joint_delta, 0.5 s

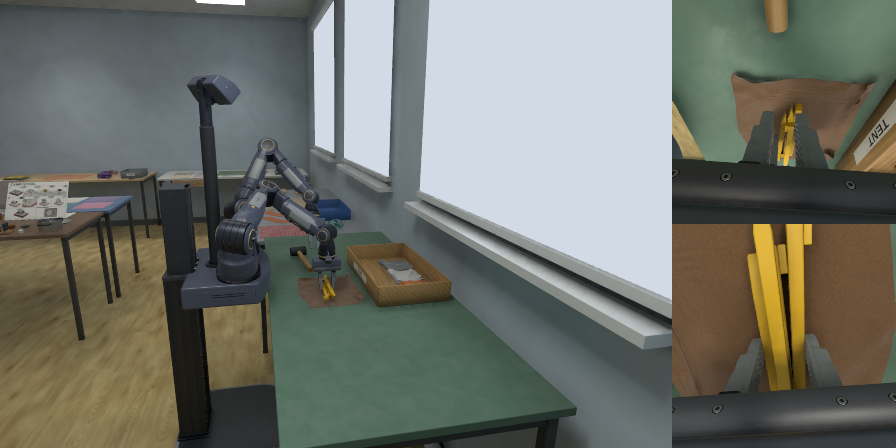R joints -70 93 -74 111 -98 -64 53, 403 -63 28, 0 0 -100, -100 0 0, 38. L joints 30 28 36 121 -23 37 -69, 382 136 140, 1 -39 -92, 100 1 0, 20. Torso joints 596. Base. Camera 144 -1588 688, 19 95 -25, 98 -19 0

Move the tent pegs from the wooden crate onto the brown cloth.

R493505507497506507504494 B500500500
